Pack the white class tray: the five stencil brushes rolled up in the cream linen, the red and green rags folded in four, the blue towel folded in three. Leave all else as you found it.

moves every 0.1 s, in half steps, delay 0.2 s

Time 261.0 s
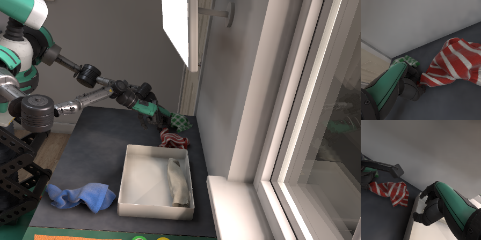C526 R490674572525596510596474504028t515517624i515576626m507544574r490540566l479539559e403634496 L502703622502600491409498458000t516461622i517446623m506457568r490460561l479461555e405661660

L501498502i502514494m500500497r500499498l500499498
L501498502t501486495m500499498
Lr499499498l500499499
L503500501m500499499r499499499l500499499
Li501515494
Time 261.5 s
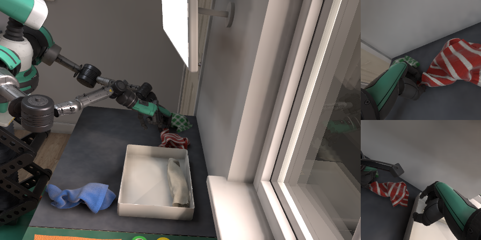C526 R490674572525596510596474504028t515517624i515576626m507544574r490540566l479539559e403634496 L502703622502600491409498458000t517461622i519446623m507456564r491459558l479460552e405661660

Lr500498499l500499499
Lt500485494
Li500515493
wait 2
Lt501484494
hold
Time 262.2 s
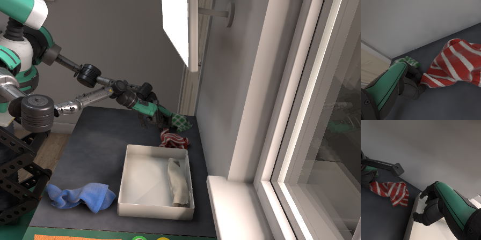C526 R490674572525596510596474504028t515517624i515576626m507544574r490540566l479539559e403634496 L503703622502600491409498458000t516461623i520446624m507455563r490457556l478458551e405661660

Li499516493
hold
hold
Lt502483494
Li500517493
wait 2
Lt502482493i497517492
hold
Li499516492
Lt508485494
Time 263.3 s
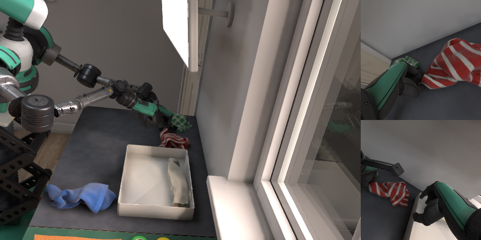C526 R490674572525596510596474504028t515517624i515576626m507544574r490540566l479539559e403634496 L503703622502600491409498458000t511457622i521449624m507455563r490457556l478458551e405661660

hold
R499500498 L500496500
R496500495500498500500 L498490501
R492498493501496502500 L498484501499502498500
R491498491501494502500 L497478499501504497500
R491498491501494502500 L497476499e503490512
R490500492503494501500 L497472499502504499500
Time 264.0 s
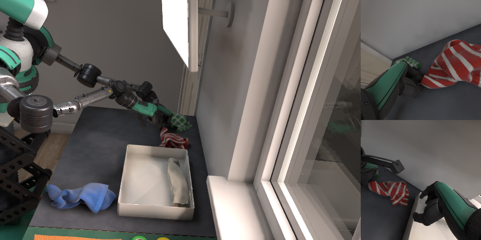C526 R489674571525596511597475506028t515517624i515576626m507544574r490540566l479539559e402634495 L503701623502600491409498459000t509457622i518449624m507455563r490457556l478458551e405661661

R489498494503494501500 L496470500502504499500
R485500496502494504500 L493464499501504497500
R482500499502492504500 L489458501500506496500
R479500498503490503500 L485454500500508496500
R477502497503490503500 L482450499500508496500
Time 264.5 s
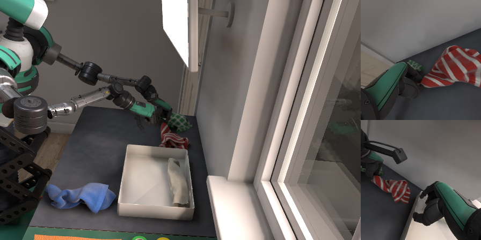C526 R486674569522597513597476511028t515517624i515576626m507544574r490540566l479539559e399634492 L502694622504600492407501462000t509457622i518449624m507455563r490457556l478458551e406659664

R475502498504490505500 L479446498502508495500
R472504497504490505500 L478442499502508495500
R471504498504490505500 L476440500501508493500
R471504498504490505500 L474440501501508493500
R472504497504490505500 L474444501500508496500
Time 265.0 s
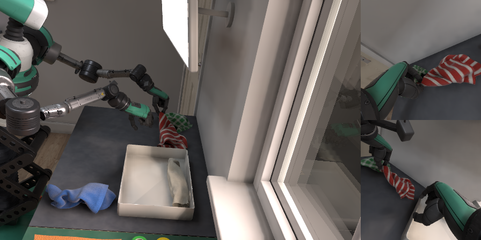C526 R480675569518597519596479519028t515517624i515576626m507544574r490540566l479539559e395634487 L497680622509599493405506469000t509457622i518449624m507455563r490457556l478458551e405658670

R475504498504490505500 L474446501500508496500e499486522
R477506497504490505500 L473448499501510493500
R478506499504490505500 L474452501501510493500
R479506503504492505500 L472456502500508496500
R483506506503492503500 L469458505500508496500
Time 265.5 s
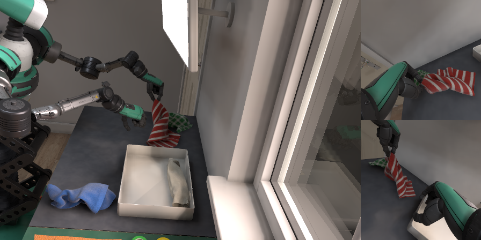C526 R472677569511596525594482528028t515517624i515576626m507544574r490540566l479539559e389634483 L489663622516598493403514478000t509457622i518450624m507455563r490457556l478458551e404656677

R482508508503492503500 L467458509499508494500
R482508513504492505500 L466458511498510495500
R481508517504492505500 L464460512498510495500
R482508519503492503500 L462462513500508496500
R482508519503492503500 L463464515500508496500
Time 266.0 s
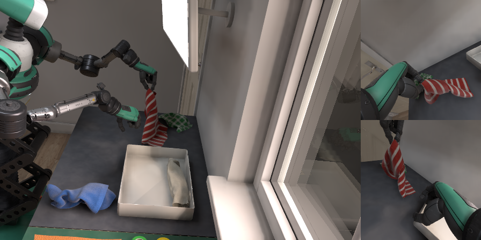C526 R467679571506596528593484533028t515517624i515576626m507544574r490540566l479539559e388634482 L482653624520598491403519485000t509457622i518450624m507455563r490457556l478458551e402655682

R484508518504492505500 L466466513498510496500
R487508519504494505500 L469470514498508496500
R488508517503494503500e503498503 L470472511498506496500
R491506513503494501500e503496501 L474474510498506496500
R493502508 L481480506499506498500
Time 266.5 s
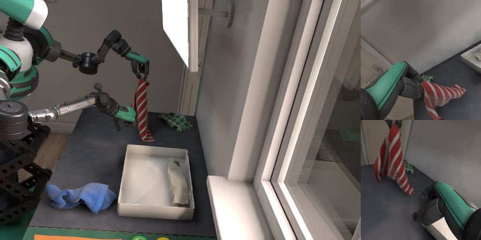C526 R462681576501595532591486539028t515517624i515576626m507544574r490540566l479539559e388635482 L472644627524596489403524492000t509457622i518450624m507455563r490457556l478458551e398655688

R495502504
L498496501500500500500
hold
hold
hold
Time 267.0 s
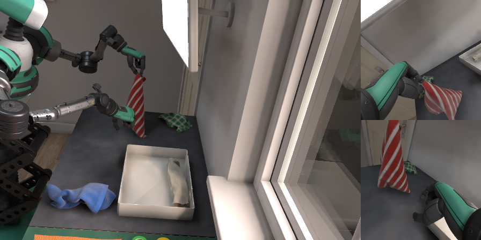C526 R461682578499594533590486541028t515517624i515576626m507544574r490540566l479539559e389635483 L468640629526596487403525495000t509457622i518450624m507455563r490457556l478458551e397654690

L500500500
hold
hold
hold
hold
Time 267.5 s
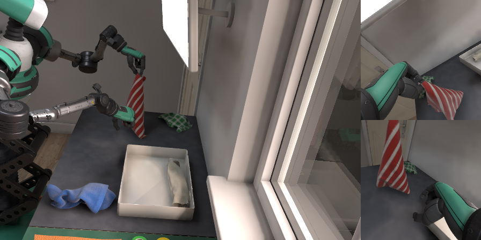C526 R461682578499594533590486541028t515517624i515576626m507544574r490540566l479539559e389635483 L468640629526596487403525495000t509457622i518450624m507455563r490457556l478458551e397654690

hold
hold
hold
hold
hold
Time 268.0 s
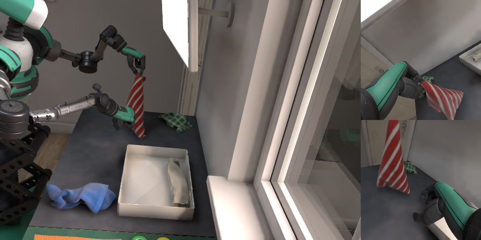C526 R461682578499594533590486541028t515517624i515576626m507544574r490540566l479539559e389635483 L468640629526596487403525495000t509457622i518450624m507455563r490457556l478458551e397654690

hold
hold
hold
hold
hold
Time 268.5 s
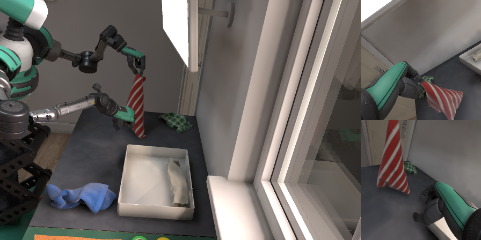C526 R461682578499594533590486541028t515517624i515576626m507544574r490540566l479539559e389635483 L468640629526596487403525495000t509457622i518450624m507455563r490457556l478458551e397654690

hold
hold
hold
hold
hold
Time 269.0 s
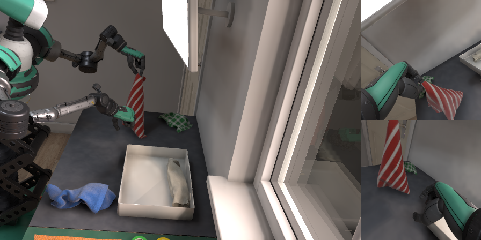C526 R461682578499594533590486541028t515517624i515576626m507544574r490540566l479539559e389635483 L468640629526596487403525495000t509457622i518450624m507455563r490457556l478458551e397654690

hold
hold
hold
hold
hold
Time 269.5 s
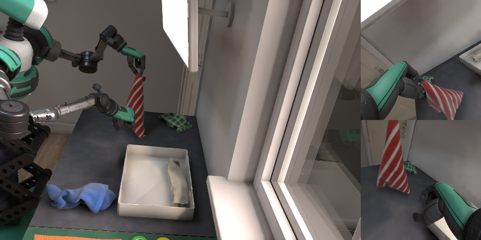C526 R461682578499594533590486541028t515517624i515576626m507544574r490540566l479539559e389635483 L468640629526596487403525495000t509457622i518450624m507455563r490457556l478458551e397654690

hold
L496488502500508496500
L494478501501514493500
L492470502502518490500e493488519
L491468504502520490500
L491466504500522491500
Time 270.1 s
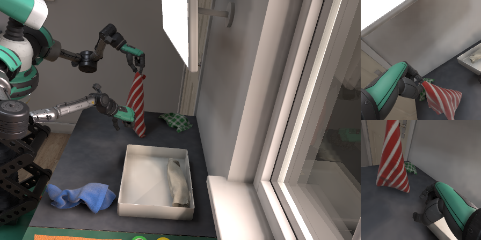C526 R461682578499594533590486541028t515517624i515576626m507544574r490540566l479539559e389635483 L467637629528595486404529502000t509457622i518450624m507455563r490457556l478458551e396654691

L491464504499524489500
L491466504499524489500
L491470504499524489500
L493476503499526489500
L493482503498526492500
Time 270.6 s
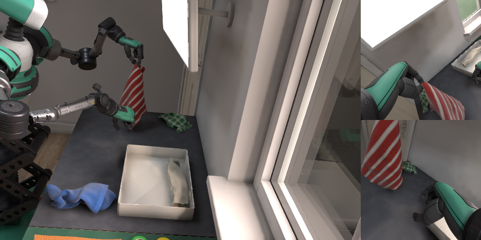C526 R461682578499594533590486541028t515517624i515576626m507544574r490540566l479539559e389635483 L465628630534592481410538522000t509457622i518451623m507455563r490457556l478458551e394652696

L495490504498524492500
L495494504498526492500
L495496502499528494500
L495496502498528495500
L495496504497528493500
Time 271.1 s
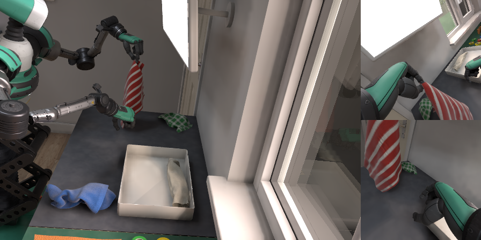C526 R461682578499594533590486541028t515517624i515576626m507544574r490540566l479539559e389635483 L464624630535589471423545545000t509457622i518451623m507455563r490457556l478458551e390654699

L495496504497530493500
L495496504498532495500
L497496503498532495500
L497498503498530495500
L496498502496530495500
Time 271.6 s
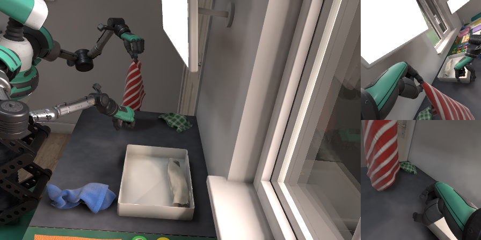C526 R461682578500594533590486541028t515517624i515576626m507544574r490540566l479539559e389635483 L462623631531587461440550562000t508457622i518452623m507455563r490457556l478458551e389655700

L496498502496530495500
L499498503496530495500
L499498503497528497500
L499498503497526497500
L498498501498524496500
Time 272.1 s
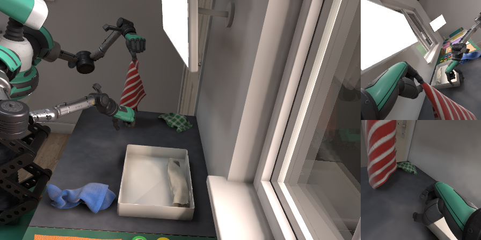C526 R461682578500594533590486541028t515517624i515576626m507544574r490540566l479539559e389635483 L461623631523584450462555575000t508457622i518452623m507455563r490457556l478458551e391657696

L498498501498522496500
L498498501497520499500
L499498503497516499500
L498498501499510498500
hold
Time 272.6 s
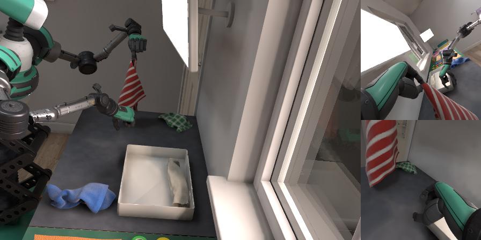C526 R461682578500594533590486541028t515517624i515576626m507544574r490540566l479539559e389635483 L461622631514582444480557579000t508457622i518453622m507455563r490457556l478458551e395656692

hold
hold
hold
hold
hold
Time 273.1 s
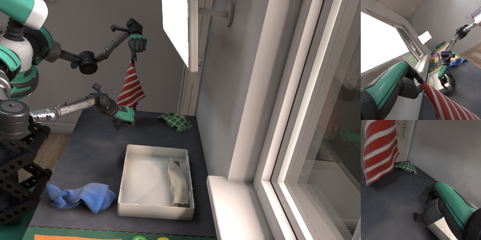C526 R461682578499594533590486541028t515517624i515576626m507544574r490540566l479539559e389635483 L461622631513582444482557580000t508457622i518453622m507455563r490457556l478458551e396655692

hold
hold
hold
hold
hold
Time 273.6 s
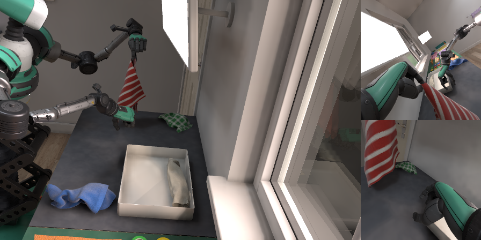C526 R461682578499594533590486541028t515517624i515576626m507544574r490540566l479539559e389635483 L461622631513582444482557580000t508457622i518453622m507455563r490457556l478458551e396655692

hold
hold
hold
hold
hold
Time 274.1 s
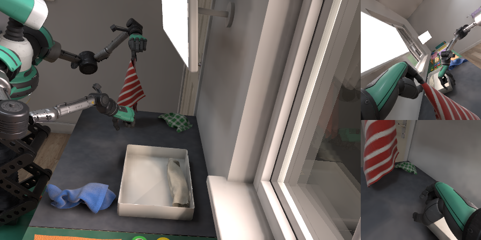C526 R461682578499594533590486541028t515517624i515576626m507544574r490540566l479539559e389635483 L461622631513582444482557580000t508457622i518453622m507455563r490457556l478458551e396655692

hold
hold
R502496504500492500500 L494498501500502500500
R506492508498484501500 L489498501500504500500
R507488510496480502500 L486500502500506500500
R508486512496478502500 L484500503500508500500
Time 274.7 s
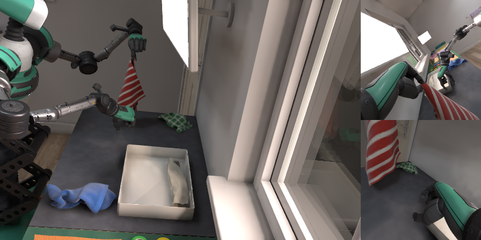C526 R461681578498594533588486545028t515517624i515576626m507544574r490540566l479539559e389635483 L460622631512582444483557580000t508457622i518453622m507455563r490457556l478458551e396655692

R509486511496476500500 L481498502498508501500
R509486511496474500500 L480498500500508500500
R510486513496472500500 L480500500500508500500
R509486516496472500500 L480498500500508500500
R507486516495472498500 L479498503500510500500
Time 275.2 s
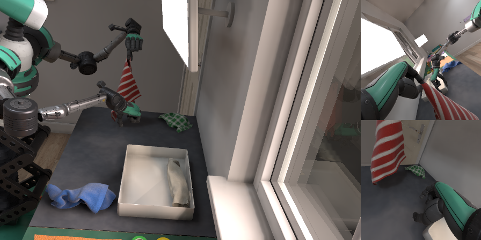C526 R463678582490595528576489564028t515517624i515576626m507544574r490540566l479539559e394634487 L455622632508582443489557581000t508457622i518453622m507455563r490457556l478458551e395656692

R507486515495472498500t500501500 L477500502501510502500
R507484516496470500500 L478500501501510502500
R506484517496470500500 L478498501500510500500
R504486518496472502500 L478498499498508501500
R502488519496474502500i500499500 L478500499498508501500
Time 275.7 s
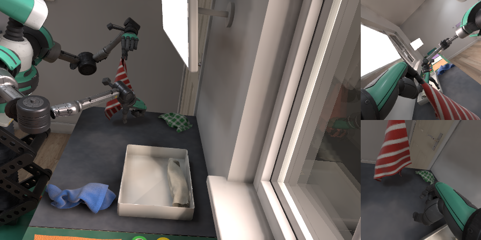C526 R465673586484597520552491585027t515518624i515576626m507544574r490540566l479539559e403635496 L449622632503582443496557582000t508457622i518453622m507455563r490457556l478458551e394657692

R499488522496476500500 L478500499500510500500
R498486525497476499500e525490535 L475498498500510500500
R496486530498474501500 L475498498500510500500
R495486533496472502500t500501500 L475498498500510500500
R494488536496472502500 L472500497500510500500
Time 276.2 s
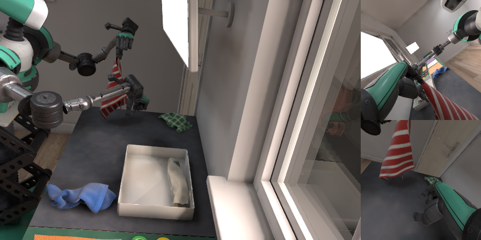C526 R465670591479597514533494594027t515518624i515575626m507544574r490540566l479539559e408634503 L443622632498582442502558582000t508457622i518454622m507455563r490457556l478458551e393658692

R493486538496474500500 L472500495500510500500
R490486542496474500500 L472498497500510500500
R490486542498474501500i500499500 L472498497501510502500
R490488542498476501500 L472500497501510502500
R491488539497476499500 L474500496500508500500
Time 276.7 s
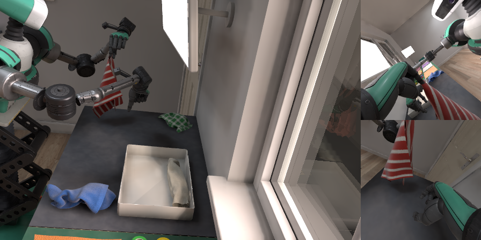C526 R463667601476597505507497600026t515518624i515575626m507544574r490540566l479539559e415632517 L435622631494582443510557581000t508457622i518454622m507455563r490457556l478458551e392660692

R492488536497478499500 L476498496498508501500
R492490535497480499500t500501500 L479498497498508501500
R494492529497482499500 L481498498500508500500
R495492522497486499500 L484498499500506500500
R497494512498492501500 L490500498
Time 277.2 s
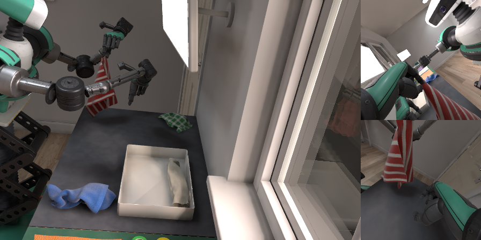C526 R461664611476597498486499599025t515519624i515575626m507544574r490540566l479539559e419630531 L429622630489582443516558580000t508457622i518454622m507455563r490457556l478458551e392661692

hold
hold
hold
hold
hold
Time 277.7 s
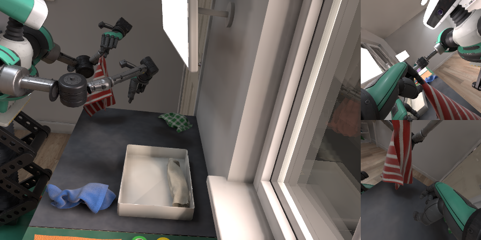C526 R461663613476597495481500598025t515519624i515575626m507544574r490540566l479539559e419629537 L427622630488582444517558580000t508457622i518454622m507455563r490457556l478458551e391662692

hold
hold
hold
hold
hold
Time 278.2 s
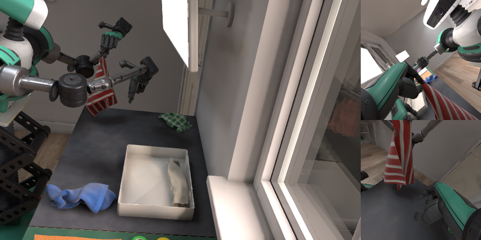C526 R461663613476597495481500598025t515519624i515575626m507544574r490540566l479539559e419629536 L427622630488582444517558580000t508457622i518454622m507455563r490457556l478458551e391662692

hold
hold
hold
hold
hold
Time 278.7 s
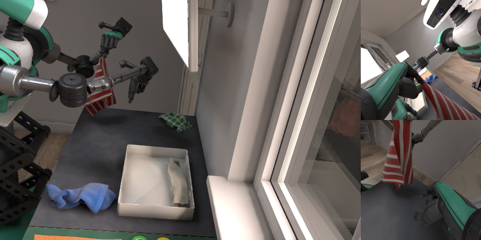C526 R461663613476597495481500598025t515519624i515575626m507544574r490540566l479539559e419629536 L427622630488582444517558580000t508457622i518454622m507455563r490457556l478458551e391662692

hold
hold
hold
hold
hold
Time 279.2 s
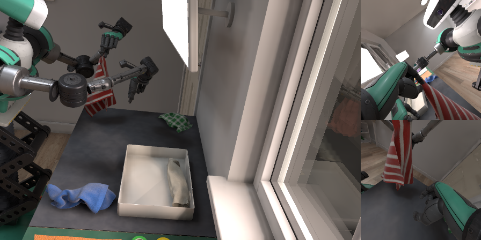C526 R461663613476597495481500598025t515519624i515575626m507544574r490540566l479539559e419629536 L427622630488582444517558580000t508457622i518454622m507455563r490457556l478458551e391662692

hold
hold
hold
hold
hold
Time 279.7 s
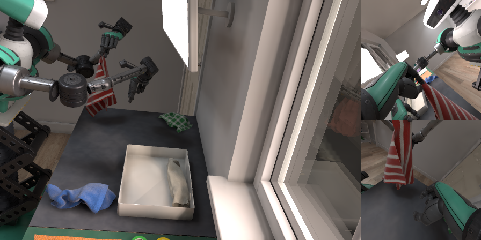C526 R461663613476597495481500598025t515519624i515575626m507544574r490540566l479539559e419629536 L427622630488582444517558580000t508457622i518454622m507455563r490457556l478458551e391662692

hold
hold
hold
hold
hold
